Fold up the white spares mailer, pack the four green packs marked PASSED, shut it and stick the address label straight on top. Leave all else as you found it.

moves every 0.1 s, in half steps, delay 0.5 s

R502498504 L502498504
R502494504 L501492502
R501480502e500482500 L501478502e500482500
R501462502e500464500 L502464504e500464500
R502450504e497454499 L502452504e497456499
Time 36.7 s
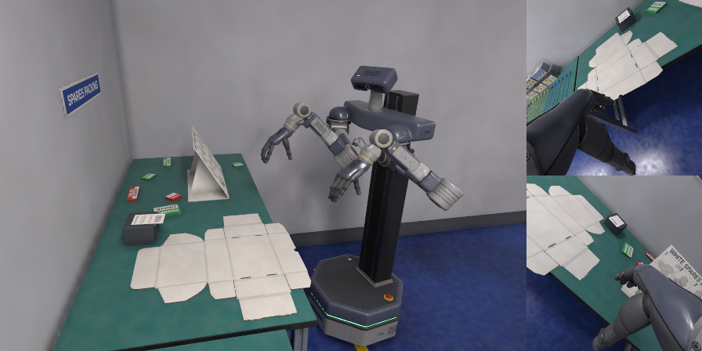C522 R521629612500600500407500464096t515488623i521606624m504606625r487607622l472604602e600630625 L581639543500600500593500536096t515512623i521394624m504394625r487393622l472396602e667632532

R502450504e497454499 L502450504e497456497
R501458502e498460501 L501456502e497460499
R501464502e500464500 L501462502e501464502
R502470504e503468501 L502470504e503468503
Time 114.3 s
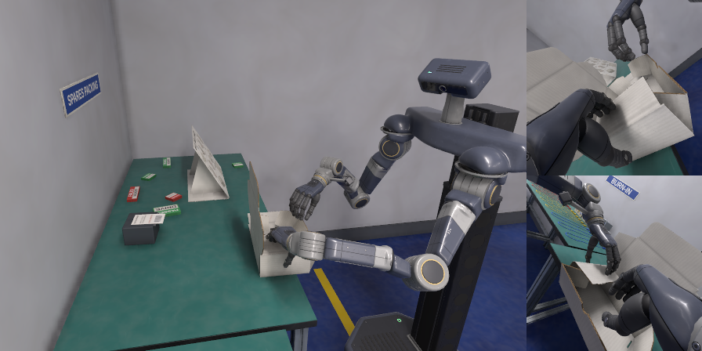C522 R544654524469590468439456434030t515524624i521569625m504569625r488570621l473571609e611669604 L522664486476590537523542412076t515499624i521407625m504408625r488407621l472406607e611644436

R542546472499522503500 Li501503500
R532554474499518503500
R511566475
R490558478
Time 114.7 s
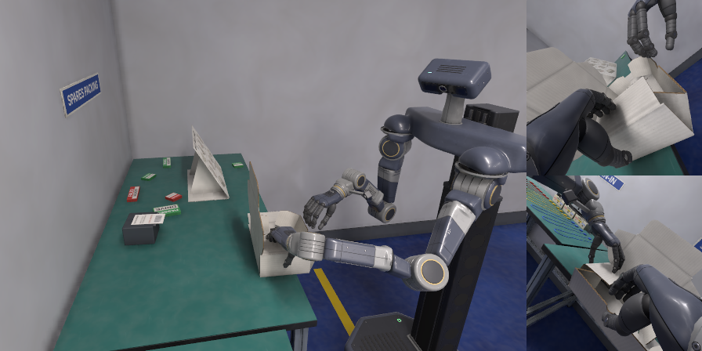C522 R554659519461587471429452449030t515524624i521569625m504569625r488570621l473571609e635677587 L522664486476590537523542412076t515499624i521407626m504407625r488407621l472406607e611644436

R477524488 L502506504m501500500
R472494497 Li501504500
R475484498
R475482498e454516501
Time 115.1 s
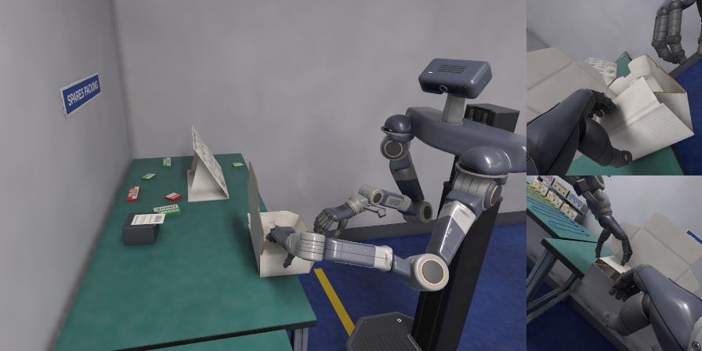C522 R562670512456587477423450460030t515524624i521569625m504569625r488570621l473571609e665671570 L522664486476590537522542412076t515499624i521407625m503407625r488407621l472406607e611644437

R475482498e454514501
R479486498e460512505
Re478506505 Li500502501
Rr499502501
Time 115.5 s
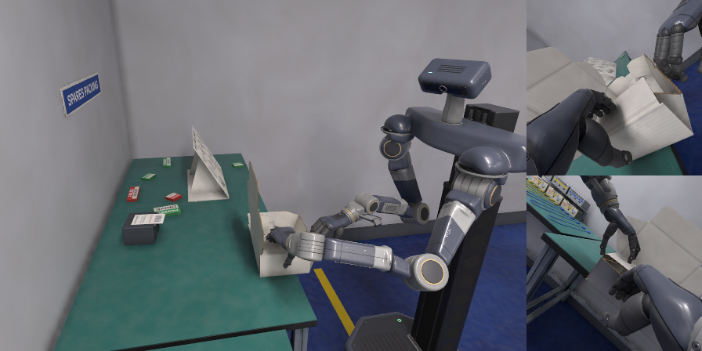C522 R557674510456587477423450460030t515524624i521569625m504569625r488569621l473571609e662672570 L522664487476590537522542412076t515499624i521408625m504408625r488407621l472406607e611644437

hold
hold
Rr500502500
Li500502500
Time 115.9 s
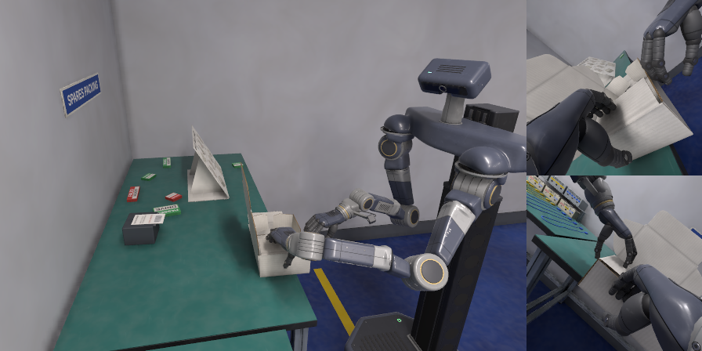C522 R552671509456587477423450460030t515524624i521569625m504569625r488569621l473571609e653675570 L522665487477590536522541412076t515499624i522408625m504408625r488407621l472406607e611644437

R505500502
R513502505
R514504507 L503508501496500500500
R509502505e505500506 L507522501488500499500
R514492516e517496499 L507526501488498497500
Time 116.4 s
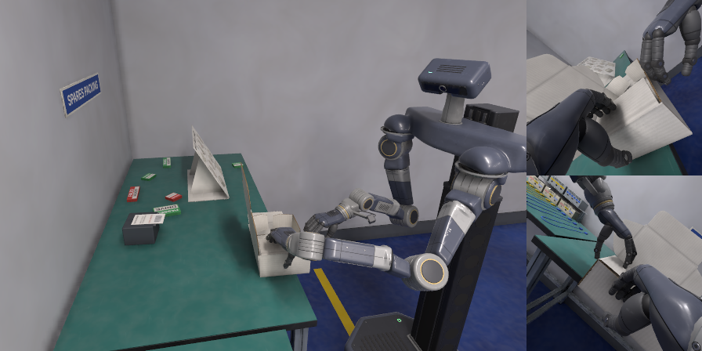C522 R552671509456587477423450460030t515524624i521569625m504569625r487569622l473571609e652675571 L522665487477590536522541412076t515499624i521408626m504407625r488407621l472406607e611644437

R535476543r500499500e557482494 L504516500492500497500
R541470580501498497500e560480506
R515478616506492493500e515496519
R485484638507486490500e464516516
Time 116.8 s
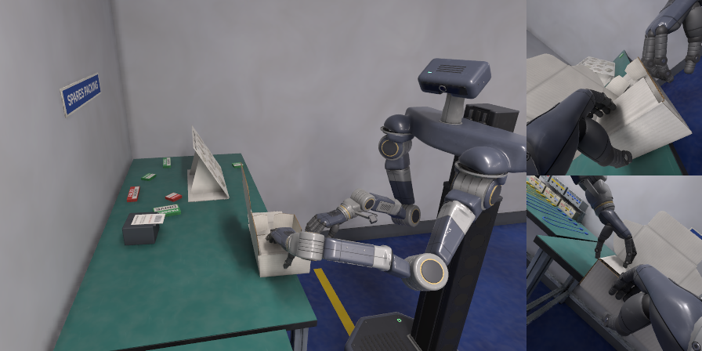C522 R554671509456586477423450460030t515524624i521569625m504569625r487571622l473571609e655674571 L522665486477591535522540411076t515499624i521408625m504407625r488407621l472406607e611644437

R468486644506484489500e424528512
R465486645508484488500
R465486645508484490500 Li501502501
R451492634509484487500
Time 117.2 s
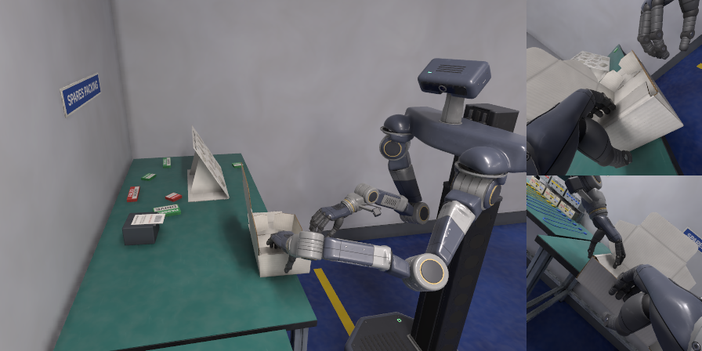C522 R559668519456587477423450460030t515524624i521569625m504569625r487570622l473571609e664671571 L523669486478593530523535409076t515499624i521407625m504407625r488407621l472406607e611644436

R421500608512488483500
R394506572515492480500
R376512532515496480500 Li501501500
R370518504517500479500e378448561
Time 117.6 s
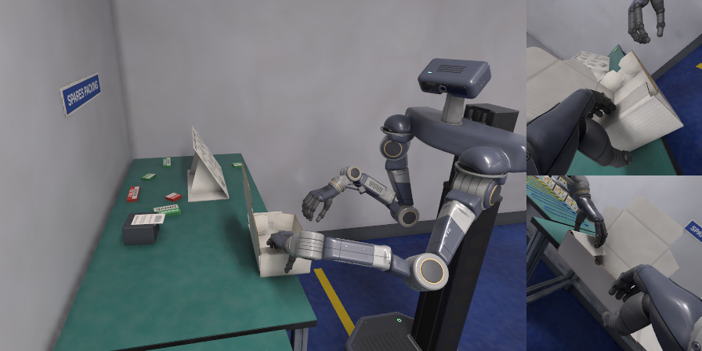C522 R554665549465591477425459449030t515524624i521569625m504569625r487570622l473571609e651676575 L523669486478593530523534409076t515499624i521408625m504407625r488407621l472406607e611644436

R370524493518502481500
R388536491517502484500
R423556489515502484500 Li500501499
R458564490512502488500
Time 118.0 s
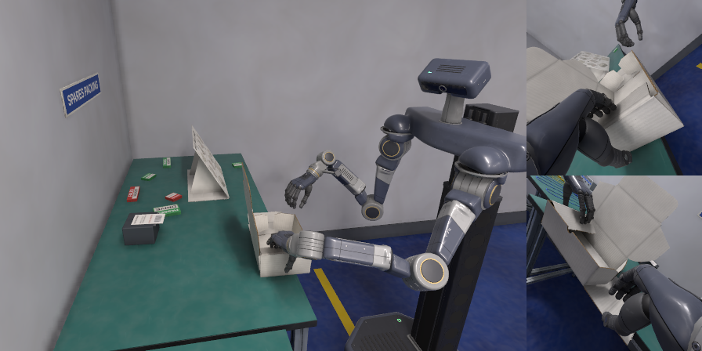C522 R538665572479596482426472439030t515524624i521569625m504569625r487570622l473571609e622675592 L523669486478593529523534409076t515499624i521409626m504407625r488407621l472406607e611644436

R486556493506500495500
R499538498
R502518499 Li500501501
Li500501501
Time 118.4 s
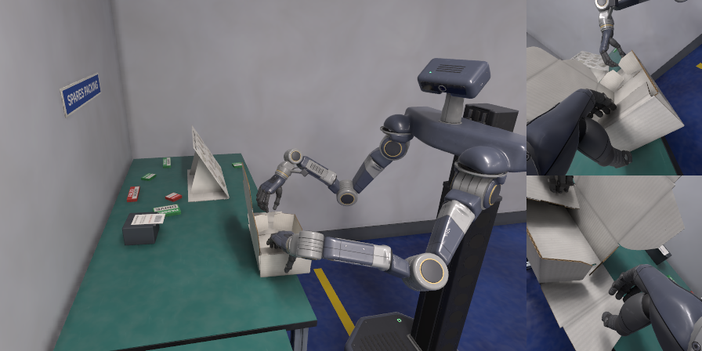C522 R511671572494600494424492436030t515524624i521569625m504569625r487570622l473571609e597663602 L522669486478593530523534409076t515499624i522408626m504407625r488407621l472406607e611644436

Rt500504500i500498500m500499500
Rt500509498i500495499m500498499
Rt501513498i500494499m500497499
Rt501512498 L500502504498500501500t500495500i500501500m500505500r500505500l500504501
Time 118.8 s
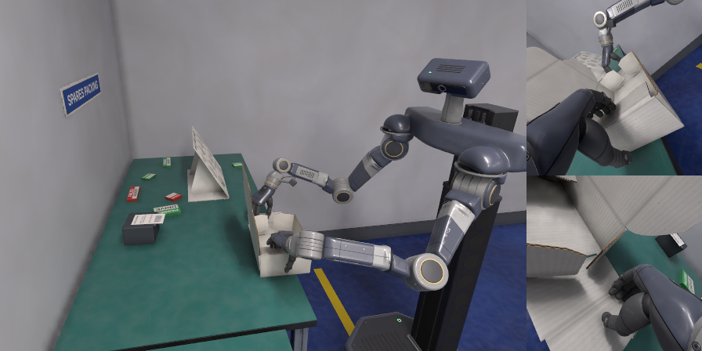C522 R505681571500600499423499436030t515524624i521569625m504569625r487570622l473571609e593661600 L523669486478593530523534409076t515499624i521408625m504407625r488407621l472406607e611644436

Rt500506499i500497499 L496500511496502500500
Rt500499500i499500500m500501500 L495500513493504499500t500495500i500499500m500505500r500505500l500504501
Rt499496501i500502501 L494498516493504499500t500495500i500499500m500499500r500505500l500508501
Rt499495502m500502501 L494498516493504499500t500495500r500505500
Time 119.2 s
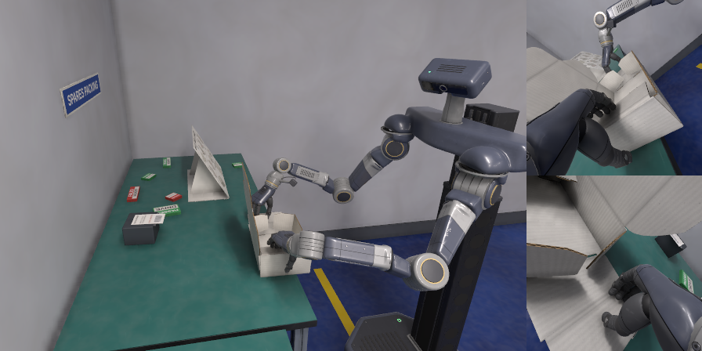C522 R505681571500600499423499436029t515524624i521568625m504568625r487570622l473571609e593661600 L523669486478593530523534409076t515499624i521407625m504407625r488407621l472406607e611644436

Rt499494502i500503501 L494500516493504499500t500495500r500505500l500506500
Rt499494502 L496502511493504499500t500496500r500505500l500504500
L499508503492502497500t500496500r500505500l500505500
Rt499493502i500503501 L502514499492500497500t500493500i500504500m500503500r500496500l500493500
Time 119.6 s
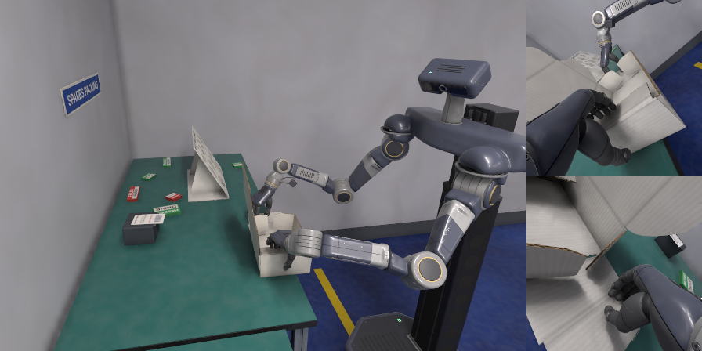C522 R505681571499600499423498436016t516534622i521564624m504566624r487570622l473571609e593661600 L522669488479594528522532408070t515494624i521408625m504411625r488411621l472410608e609643437

L502516499490500498500l500492500e497492497
Rt499492502 L502516499490500498500t500494500i500505500r500497500l500494500e496490495
Rm500501501 L501516497488500499500t501494499i500505500m500503500r500501500l500501500
Ri500504501 L501520497486500498500t501494499m500504500r500501500
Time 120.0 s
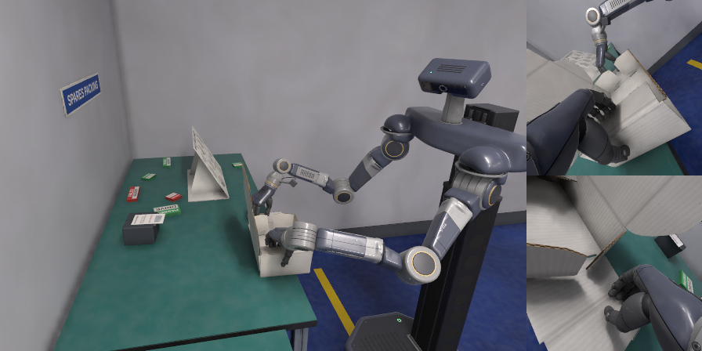C522 R505681571499600499423498436018t516534623i521565624m504568625r487570622l473571609e593661600 L521669490481595524519527406067t515490624i521407625m504409625r488417621l472418609e606640439

L502520499486500498500i500505500m500504500r500501500l500503500
L501518497488500497500t500496500i500504500m500504500r500501500l500503500
L501514497490500498500t500496500i500504500m500504500
L503512497490500498500t500496500l500502500
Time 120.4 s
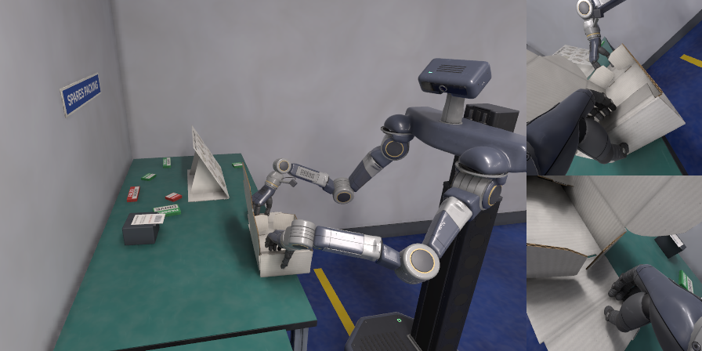C522 R505681571499600499423498436018t516534623i521565625m504568625r487570622l473571609e593661600 L521672489482597517520521404060t515486624i521410625m504411625r488414621l472412609e605639438

L503510497490500498500t500496500i500503500m500503500r500501500l500502500
L502508495490500498500t500496500i500503500l500502500
L503506492490500498500i500503500m500503500l500502500
L503504492491500500500t500497499i500504500m500503500r500501500l500503500
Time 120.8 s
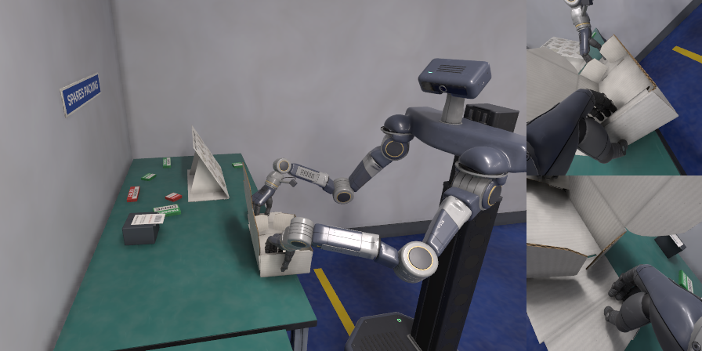C522 R505681571499600499423498436019t516533623i521566625m504568625r487570622l473571609e593661600 L521676488484598508520511403051t515481624i521414625m504415625r488416621l472416610e604638438

L502504495496500500500m500503500
Lt500498500i500503500m500503500l500502500
Lt500498500i500503500
Lm500502500r500501500l500501500
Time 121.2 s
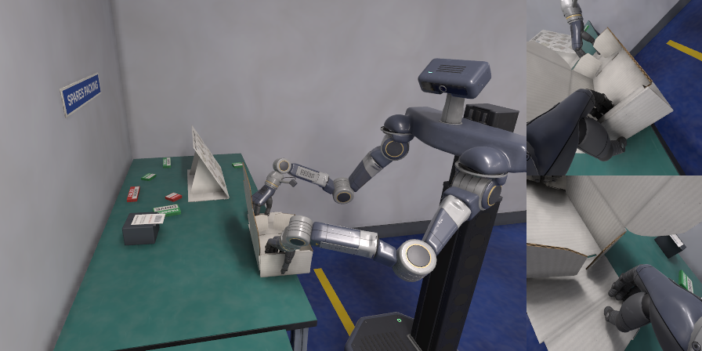C522 R505681571499600499423498436019t516533623i521566625m504568625r487570622l473571609e593661600 L521678487486599501520504402043t515476624i521417625m504418625r488417621l472419610e603637439

R500500500500500500500 Lt500497500i500503500m500503500l500502500
Lt500496500i500504500m500503500
Lt500495499i500504500m500504500r500501500l500502500
Lt500494499i500505500m500504500l500502500
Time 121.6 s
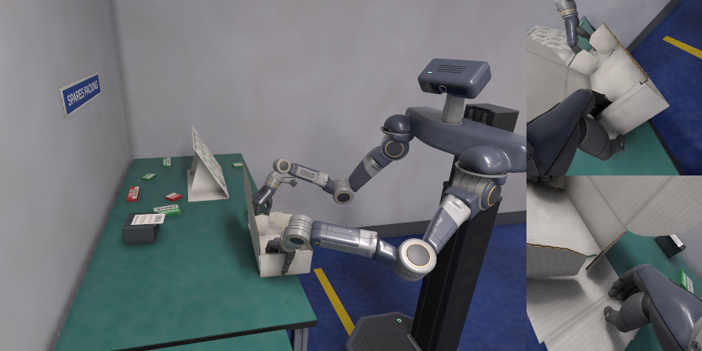C522 R505681571499600499423498436019t516533623i521566625m504568625r487570622l473571609e593661600 L522679486486599497520500402038t516473623i521420625m504420625r488418621l472422610e603636438

R504502500 Lt500493498i500506499m500504499r500502500l500502500
Rt500496500m500501500 Lt501492498i500506499m500505499l500502500
Rt500495500 Lt501491498i500506499m500505499l501502500
Rt500495500 Lt501490498r500502500
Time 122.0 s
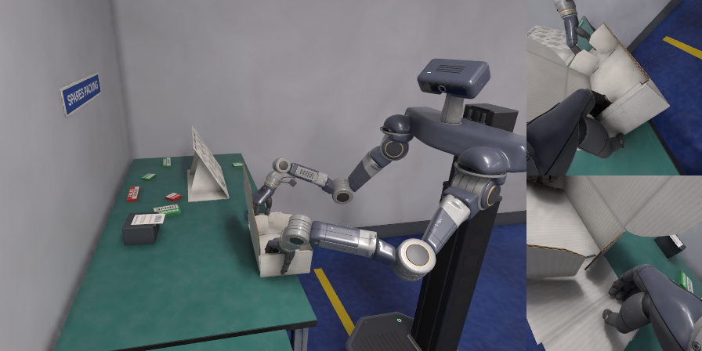C522 R504681571499600499423498436025t516528624i521569625m504569626r487570622l473571609e593661600 L522679486486599497520500402033t516471623i521422625m504423625r488418621l472423610e603636438

R505506502t500495501 Lt501490497i500506499m500504499l500502500
R510514502502500499500 L503496501t501488496i500507499m500505499r500502500l500502500
R510520502 Lt501487496i500508499m500506499r500502500l500502500
Rt500494501 Lt501486495r500502500
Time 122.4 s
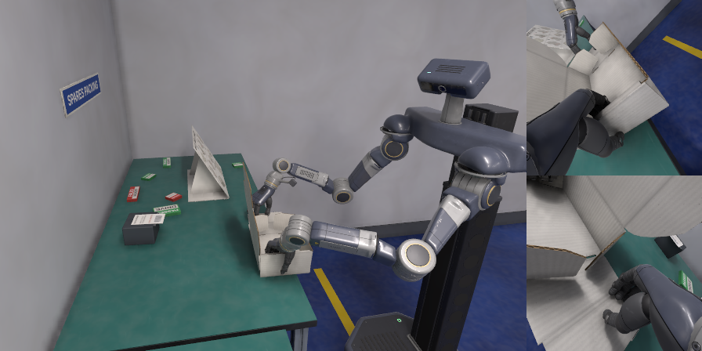C522 R504681571499600499423499436026t515527624i521569626m504569626r487570622l473571609e593661600 L522679485486599497520500402025t516467623i521427625m504426624r488420621l472426610e603636438

Lt501485495i500509498m500506499r500503500l500501500
R507520501 Lt502484494l500501500
Rt501492502 Lt502483494i500510498m500507499r500503500
Lt502482493m500507498r500503500
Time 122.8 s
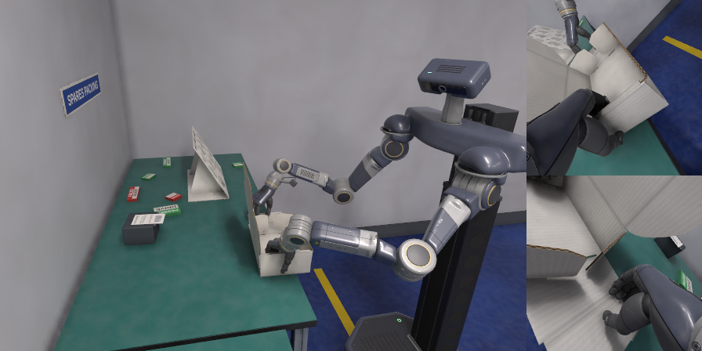C522 R505681571498600500423498436028t515527624i521570626m504570626r487570622l473571609e593661600 L522678485486599497520500402023t516466623i521428625m504428625r488422621l472428610e603636438

Lt502481493i499511498r500503499l500501500
Rt501491502 Lt502479492i499511498m500508498r500503499
R507520501501500497500t501490501i501498499
Rt501489501 Lt503477491i500512497m500508498r500502500l500501500
